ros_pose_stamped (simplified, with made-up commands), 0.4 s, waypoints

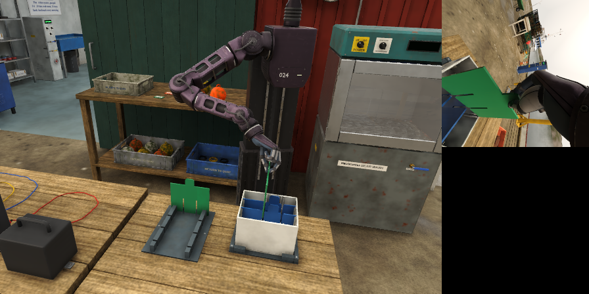R 428 -144 1092, 50 -9 -86, 36 92 12, 0, tips 11 34 104, 21 42 106, 5 45 104, -9 33 52, -17 32 46. Base. Camera 1254 -410 1570, -90 11 -43, 11 99 4
pose: {position: {x: 0.4282, y: -0.1438, z: 1.0919}, orientation: {x: 0.194, y: 0.945, z: 0.007, w: 0.264}}
gripper: {position: 0.0000}
thumb: {thumb_x: 0.0112, thumb_y: 0.0335, thumb_z: 0.1043}
index: {index_x: 0.0206, index_y: 0.0423, index_z: 0.1056}
middle: {middle_x: 0.0051, middle_y: 0.0445, middle_z: 0.1041}
ring: {ring_x: -0.0086, ring_y: 0.0334, ring_z: 0.0521}
little: {little_x: -0.0174, little_y: 0.0318, little_z: 0.0463}
base: {forward: 0.0000, left: 0.0000, turn_left: 0.000}

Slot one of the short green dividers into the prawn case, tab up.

pose: {position: {x: 0.4285, y: -0.1438, z: 1.0822}, orientation: {x: 0.195, y: 0.945, z: 0.006, w: 0.264}}
thumb: {thumb_x: 0.0194, thumb_y: 0.0736, thumb_z: 0.0767}
index: {index_x: 0.0131, index_y: 0.0210, index_z: 0.0939}
middle: {middle_x: 0.0032, middle_y: 0.0279, middle_z: 0.0934}
ring: {ring_x: -0.0087, ring_y: 0.0336, ring_z: 0.0520}
little: {little_x: -0.0169, little_y: 0.0317, little_z: 0.0462}
base: {forward: 0.0006, left: 0.0004, turn_left: 0.000}
